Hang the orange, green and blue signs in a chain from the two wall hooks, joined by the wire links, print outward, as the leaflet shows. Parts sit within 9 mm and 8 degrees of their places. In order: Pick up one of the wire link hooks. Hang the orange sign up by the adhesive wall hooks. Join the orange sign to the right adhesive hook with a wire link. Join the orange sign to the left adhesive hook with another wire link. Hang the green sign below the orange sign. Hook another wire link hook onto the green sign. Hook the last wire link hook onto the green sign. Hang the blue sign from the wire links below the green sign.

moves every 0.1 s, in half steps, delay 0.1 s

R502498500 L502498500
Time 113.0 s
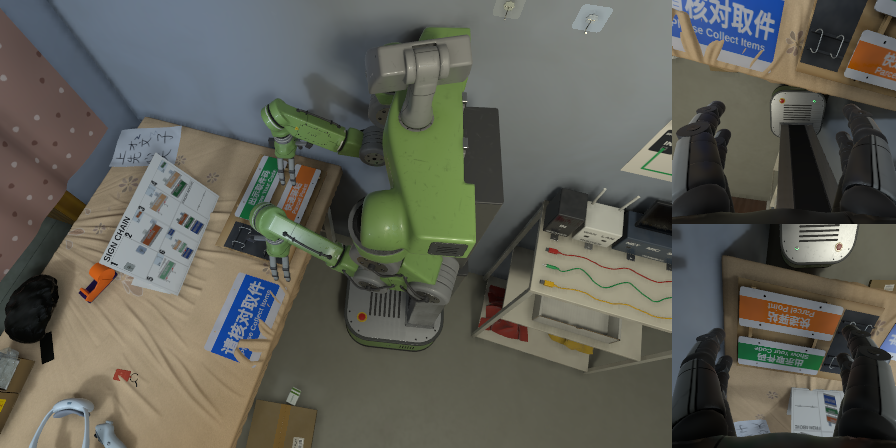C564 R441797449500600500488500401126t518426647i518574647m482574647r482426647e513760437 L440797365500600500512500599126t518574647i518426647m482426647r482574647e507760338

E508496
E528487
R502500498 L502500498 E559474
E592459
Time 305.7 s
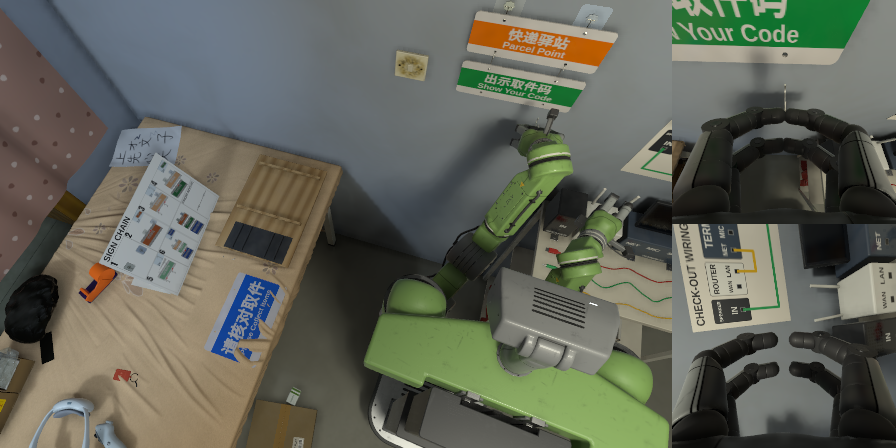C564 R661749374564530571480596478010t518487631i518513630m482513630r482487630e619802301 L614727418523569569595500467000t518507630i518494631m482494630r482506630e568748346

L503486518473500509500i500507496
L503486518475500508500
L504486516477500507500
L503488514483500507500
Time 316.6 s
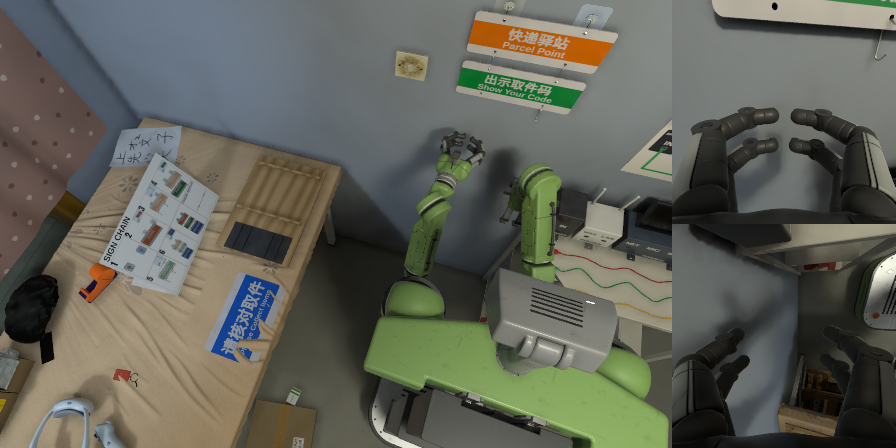C564 R612791400508596526469527409087t518448647i518551647m482551646r482449646e611774322 L573751433546501589589500454010t518514630i518487631m482487630r482514631e529807326

B500500568
B500500571
B500500570
B500500564
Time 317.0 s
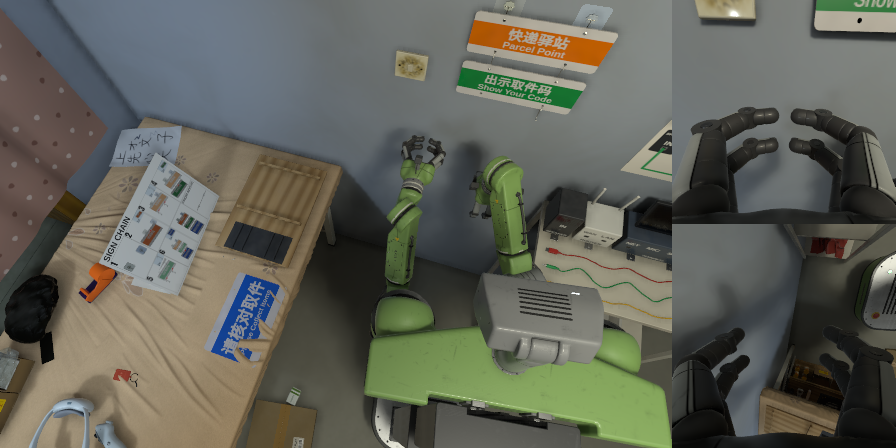C564 R585791407503596527488527404087t518448647i518551647m482551646r482449646e600774330 L540751431527501596596500473010t518514630i518487631m482487630r482514631e518807318

B500500554
B500500539
B500500523
B501500509
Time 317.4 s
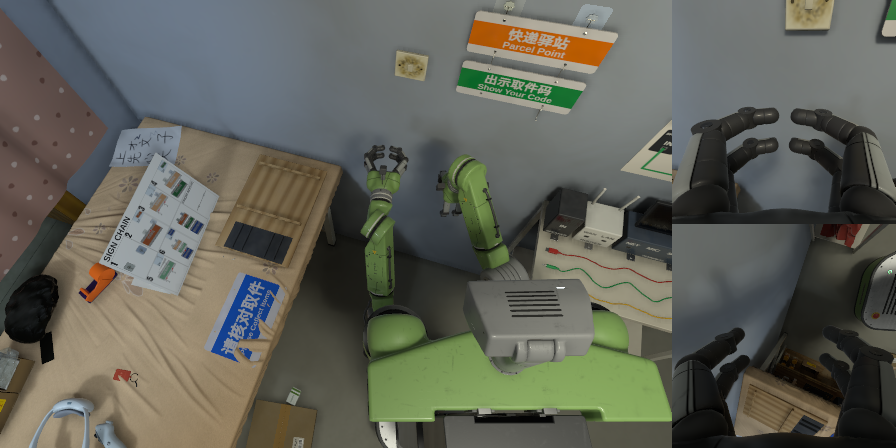C564 R564790408500596527502527404087t518448647i518551647m482551646r482449646e592774334 L517751426514501599599500486010t518514630i518487631m482487630r482514631e513807312

B503500507
B507500514
B512500524
R498500500 B516501532
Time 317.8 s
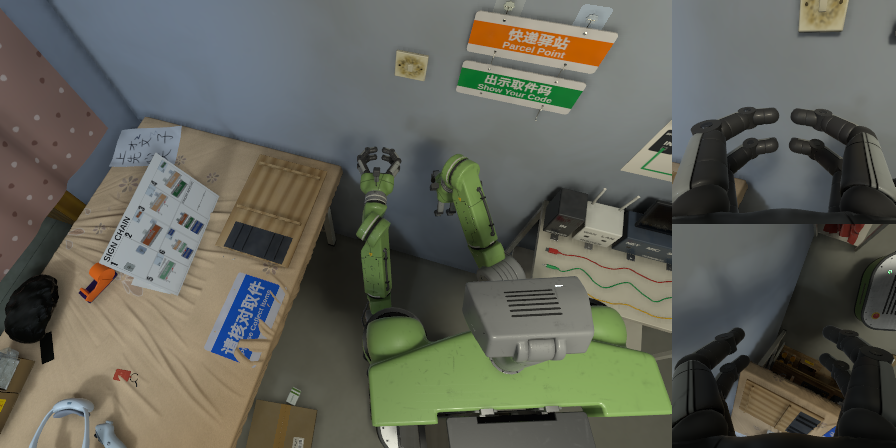C564 R560790410498596527505527404087t518448647i518551647m482551646r482449646e589774338 L512750426510501600600500490010t518514630i518487631m482487630r482514631e511807312

B520501540
B523501548
B527501555
L503498496 B530502562
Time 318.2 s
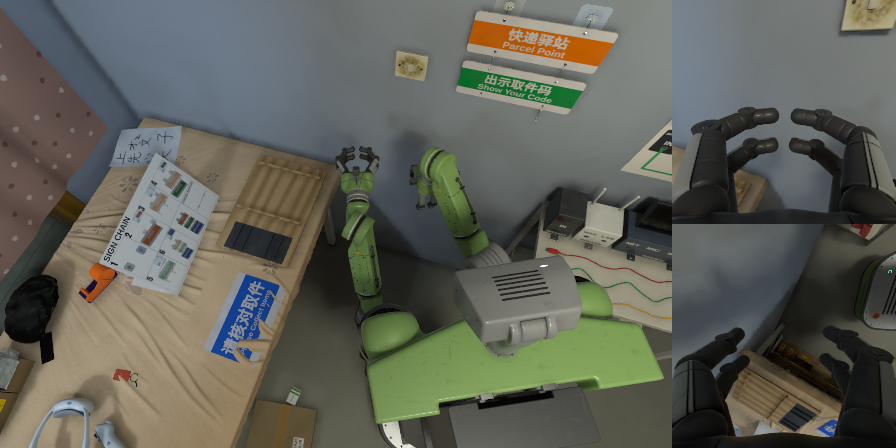C564 R541791417495596526517527405087t518448647i518551647m482551646r482449646e579774350 L491751427497501600600500503010t518514630i518487631m482487630r482514631e504807314

B533502567
B535502573
B537503577
B539503580
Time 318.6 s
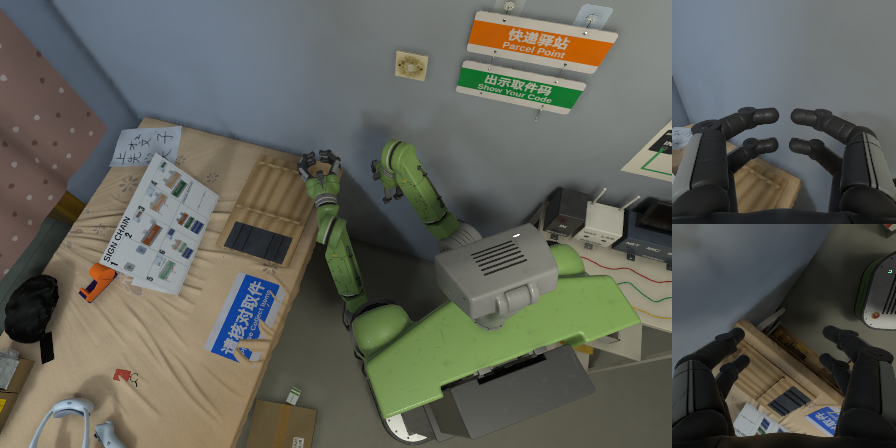C564 R510791424490596525536527411087t518448647i518551647m482551646r482449646e559774366 L460751423477501597597500523010t518514630i518487631m482487630r482514631e494807315

B540503582
B541503585
B541504585
B541503585
